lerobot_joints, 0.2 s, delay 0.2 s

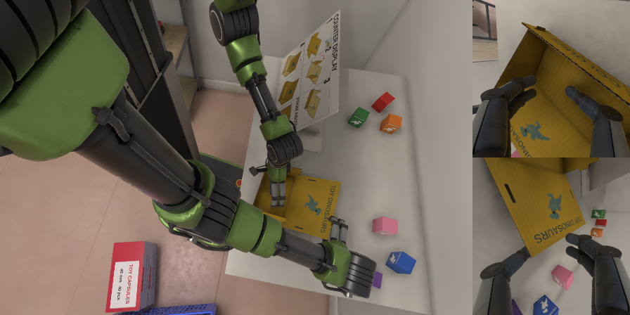R joints -1 10 63 8 -73 -91, 500 -96 79, 1 74 -67, 1 67 74, 45, tips 0 -32 145, 12 30 147, -12 30 147. L joints -44 -10 80 -1 -73 -22, 318 -47 34, 24 -55 -80, -33 73 -60, 44, tips 0 31 144, 12 -30 147, -12 -30 147. Torso joints 840. Base. Camera 255 -287 844, -12 37 -92, 94 35 2
{"right_j1.pos": -1.1, "right_j2.pos": 10.0, "right_j3.pos": 62.9, "right_j4.pos": 8.0, "right_j5.pos": -72.7, "right_j6.pos": -90.6, "right_grip.pos": 36, "right_thumb_x.pos": 0.0, "right_thumb_y.pos": -31.9, "right_thumb_z.pos": 145.4, "right_index_x.pos": 11.5, "right_index_y.pos": 30.4, "right_index_z.pos": 146.9, "right_middle_x.pos": -11.5, "right_middle_y.pos": 30.3, "right_middle_z.pos": 146.9, "left_j1.pos": -43.6, "left_j2.pos": -9.5, "left_j3.pos": 79.8, "left_j4.pos": -1.2, "left_j5.pos": -73.1, "left_j6.pos": -22.0, "left_grip.pos": 35, "left_thumb_x.pos": 0.0, "left_thumb_y.pos": 30.5, "left_thumb_z.pos": 144.4, "left_index_x.pos": 11.5, "left_index_y.pos": -30.3, "left_index_z.pos": 146.8, "left_middle_x.pos": -11.5, "left_middle_y.pos": -30.3, "left_middle_z.pos": 146.8, "t1.pos": 839.7, "forward.pos": 0.0, "left.pos": 0.0, "turn_left.pos": 0.0}

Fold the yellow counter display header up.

{"right_j1.pos": -1.4, "right_j2.pos": -4.0, "right_j3.pos": 91.6, "right_j4.pos": 8.0, "right_j5.pos": -87.6, "right_j6.pos": -88.4, "right_grip.pos": 35, "right_thumb_x.pos": 0.0, "right_thumb_y.pos": -31.5, "right_thumb_z.pos": 145.3, "right_index_x.pos": 11.5, "right_index_y.pos": 30.1, "right_index_z.pos": 146.8, "right_middle_x.pos": -11.5, "right_middle_y.pos": 30.0, "right_middle_z.pos": 146.8, "left_j1.pos": -43.4, "left_j2.pos": -9.3, "left_j3.pos": 77.6, "left_j4.pos": -1.1, "left_j5.pos": -71.0, "left_j6.pos": -22.2, "left_grip.pos": 60, "left_thumb_x.pos": 0.0, "left_thumb_y.pos": 61.5, "left_thumb_z.pos": 145.4, "left_index_x.pos": 11.5, "left_index_y.pos": -30.5, "left_index_z.pos": 146.8, "left_middle_x.pos": -11.5, "left_middle_y.pos": -30.5, "left_middle_z.pos": 146.8, "t1.pos": 838.6, "forward.pos": 0.0, "left.pos": -0.2, "turn_left.pos": 0.0}
